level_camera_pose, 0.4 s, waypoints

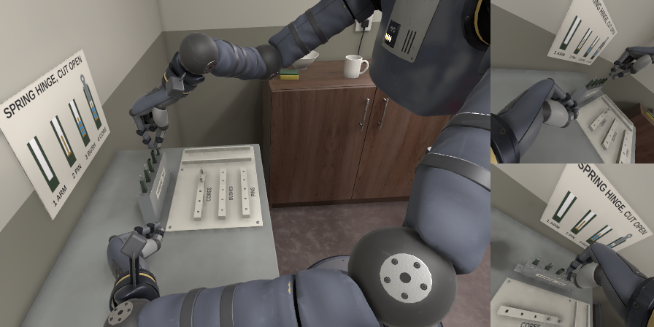R -212 342 567, -8 100 1, -99 -8 8, 0, tips 15 41 124, 17 54 126, 6 44 68, -10 41 60, -22 40 55. L -185 430 395, 31 34 89, 94 0 -33, 0, tips 13 -39 123, 21 -48 125, 4 -49 125, -12 -51 122, -28 -53 110. Base. Camera 499, -2 58 81, 100 3 0
R447585392492600501401492508000t500500500i500500500m500500500r500500500l500500500 L454608349531534589594500467000t500500500i500500500m500500500r500500500l500500500 B500500500

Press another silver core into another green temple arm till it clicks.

R442587392491600501401491508000t501507498i501494498 Lt501497499i500498500m500500499
